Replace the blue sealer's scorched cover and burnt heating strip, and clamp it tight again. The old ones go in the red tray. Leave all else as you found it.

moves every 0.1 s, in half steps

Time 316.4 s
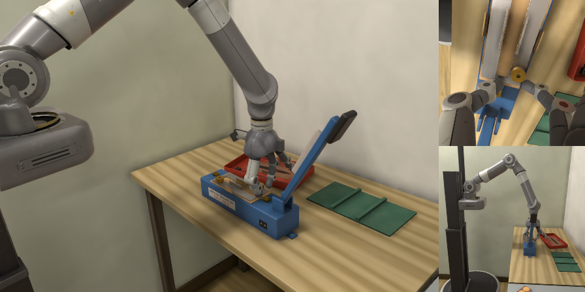C522 R523623473500600500562500579031t500473675i530624657m500527678r470623659e464474468

R505500559m500498500
R471500557
R443502538
R433502518t500509499
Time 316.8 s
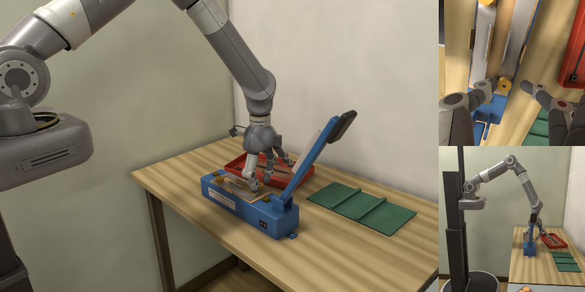C522 R519623481499600500562500579037t500465677i530624657m500525678r470623659e461474473

R458502474t500510499
R494498442t500504500
R530500440
R554502462t500498500
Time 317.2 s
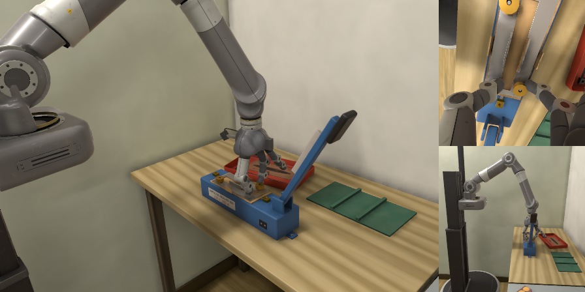C522 R516623475500600501561499579038t500474676i530624657m500535680r470623659e462471468

R560502492m500489497e519530505
R543502530t500498500m500491498
R507502555m500498499
R471500557
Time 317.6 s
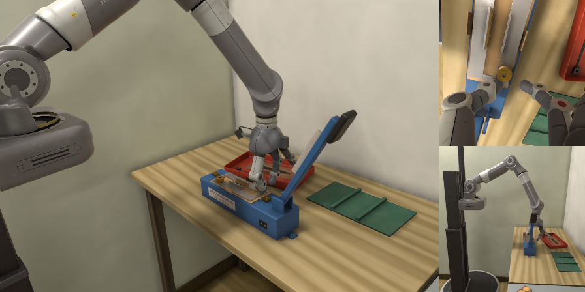C522 R525623478500600499562501579030t500470676i530624657m500524678r470623659e464476471

R442502539
R431502522t500508499m500501501
R477504493t500509498
R523502467t500504499
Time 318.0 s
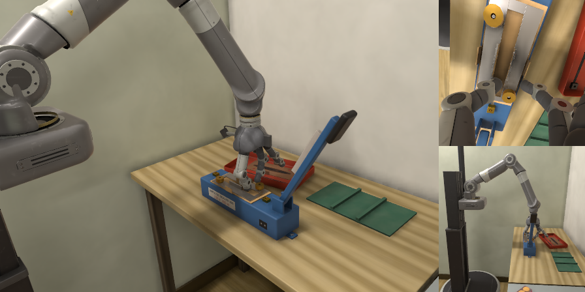C522 R515623482500600500561500579030t500472676i530624657m500525678r470623659e460473473

R531502469t500501500
hold
hold
Rt500504500m500495500r500502498
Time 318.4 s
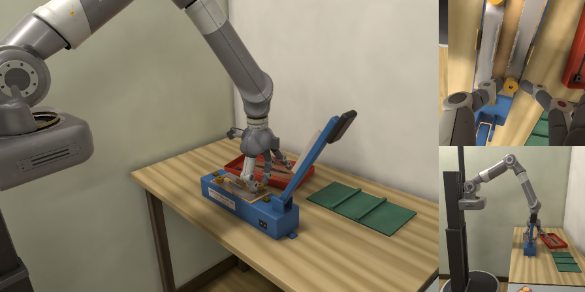C522 R519623478500600500562500579030t500473676i530624657m500525678r470623659e462474470

Rt500505500m500494500
Rt500505500m500494500
Rt500499500m500494500
Rt500506498m500491497r500502498
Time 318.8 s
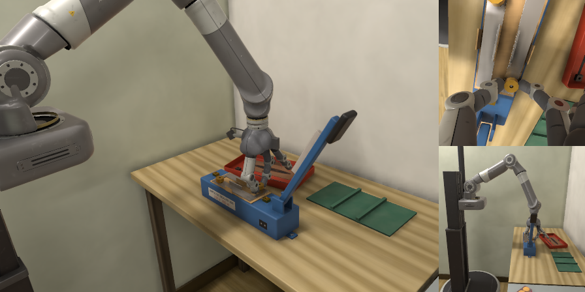C522 R519623478500600500562500579023t500475676i530624657m500521679r470622660e462474470

Rt500516494i500497503m500475489r500499501
Rt500527488i500493506m500463479r500496504
Rt500529487i500493506m500460477r500492506
R500500500500504500500t500529487i500492506m500459477r500491507
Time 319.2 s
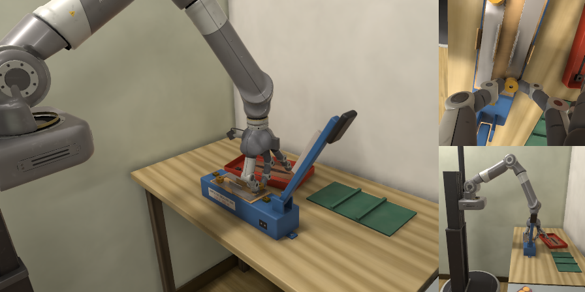C522 R519624478500600500562500579019t500477675i530619662m500519678r470617663e462474470

R500498500500522500500i500492506r500492506
R500498500500542500500i500492506r500492505
R500498500500552500500i500492505
R500498500500554500500t500528487i500492505r500495503
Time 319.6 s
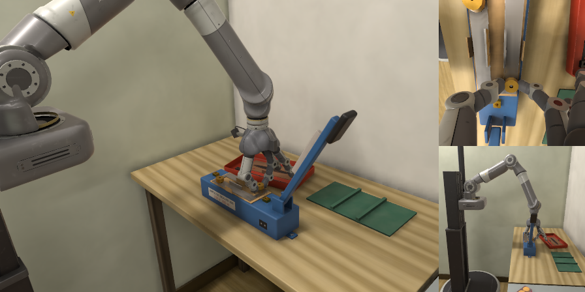C522 R519624478500600500580500560018t500477675i530610669m500519678r470607670e461475473

R500498500500554500500r500493504
R500498500500550500500i500493504r500493504
R500498500500532500500
R498498504500512500500
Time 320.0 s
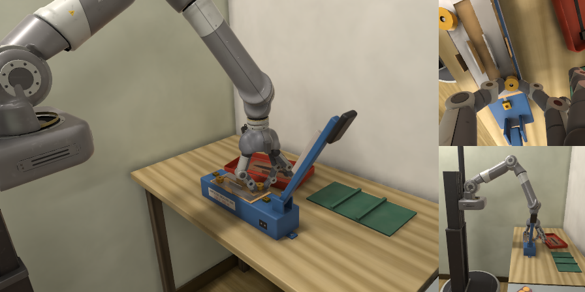C522 R519624477500600500595500531018t500477675i530603673m500518678r470601674e459476476

Ri500496502r500497501
hold
Rt500521491i500498501m500469485
Rt500507498i500501500m500489496r500501500
Rt500499500i500502499m500501500r500502499
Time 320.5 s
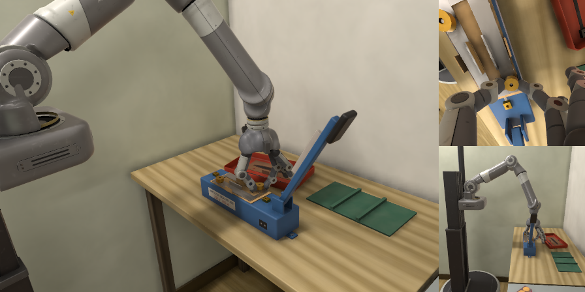C522 R519624477500600500596500529020t500477676i530600675m500519678r470598675e459476477

Rt500498500m500502500
R499500506t500497500m500502500
Rt500496500m500503500r500501500
Rt500495500i500512493m500506500r500513493
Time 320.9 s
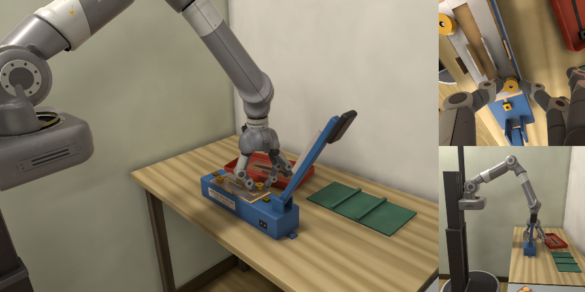C522 R519623478500600500596500529027t500473676i530601674m500523678r470600674e459476477

Rt500495500i500516490r500516490
Rt500499500i500515490r500519487
Ri500511492m500501500r500514489
R500498500t500497500i500509492m500504500r500510492
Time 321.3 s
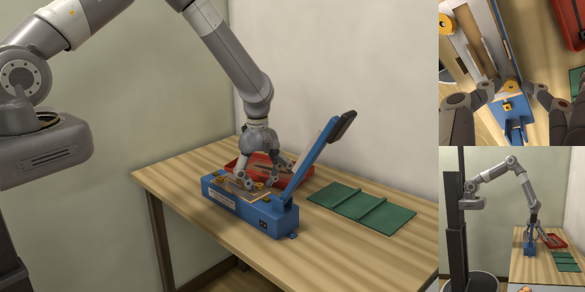C522 R519623478500600500596500529034t500470676i530618663m500527678r470621661e459476477

R499486498t500489500i500508493m500511500e490494507
R497470500m500511500r500504496e481482505
R488446504502496496500
R476430505504490492500
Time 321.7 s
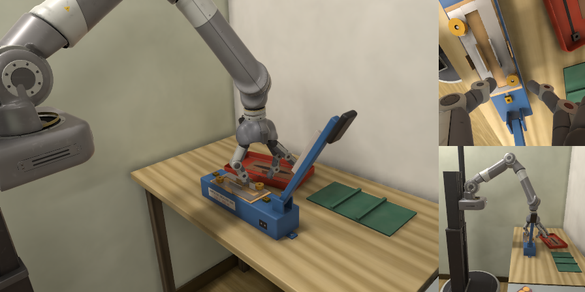C522 R517615478502600502595497531055t500460676i530624657m500538678r470622660e455471476

R459430509506482485500r500504496
R444442512508476481500r500503497
R441448512510474480500
R441450512511474482500
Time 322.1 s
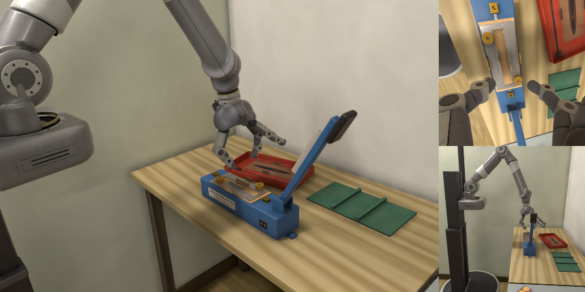C522 R507603481514599509588483545056t500459676i530624657m500538678r470621661e443453466

R442450514511476482500r500503497
R447452513511476482500
R459464509508482484500r500503497
R474476505506488491500r500503497
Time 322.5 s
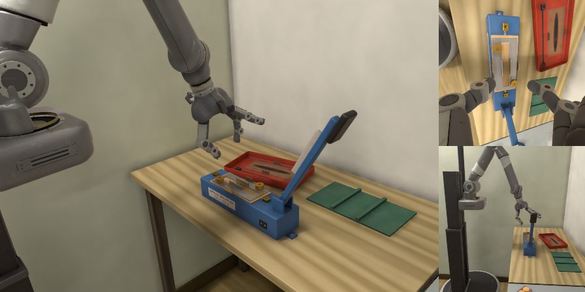C522 R496592483527594520574466558056t500459676i530624657m500538678r470619662e436441449

R486488505
R497496502500498500500r500506494
hold
hold
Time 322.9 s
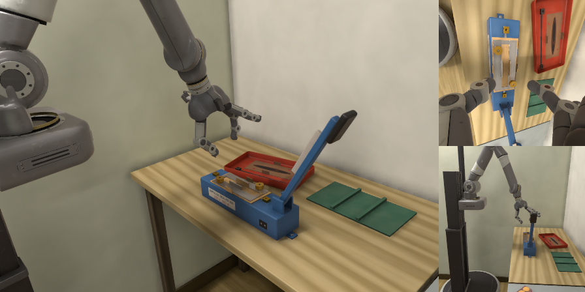C522 R495591484527594521573466559056t500459676i530624657m500538678r470619662e435440446

hold
hold
Rr500506495
Rr500503497
Rr500503497
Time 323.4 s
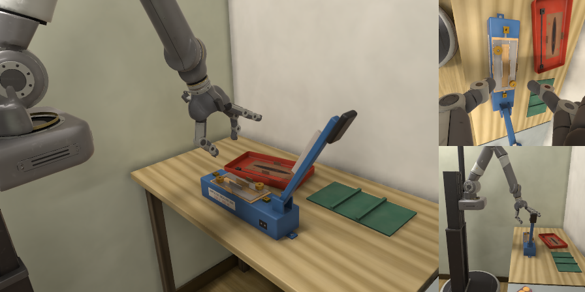C522 R495591484527594521573466559056t500459676i530624657m500538678r470622660e435440446

Rr500503497
hold
hold
hold
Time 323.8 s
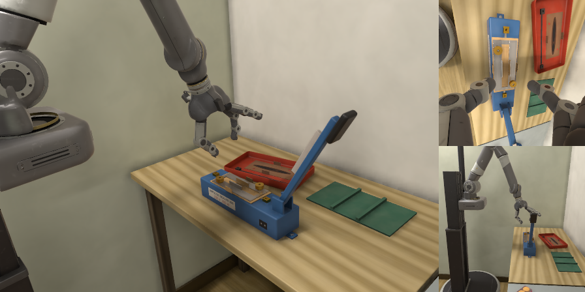C522 R495591484527594521573466559056t500459676i530624657m500538678r470624657e435440446

hold
hold
hold
hold
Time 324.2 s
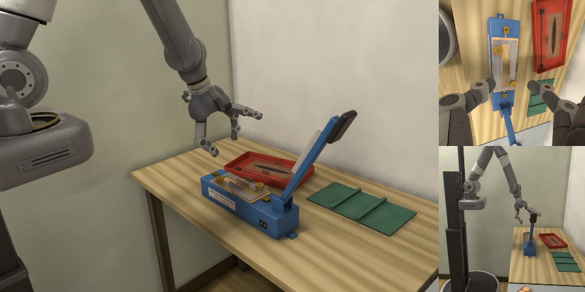C522 R495591484527594521573466559056t500459676i530624657m500538678r470624657e435440446

done
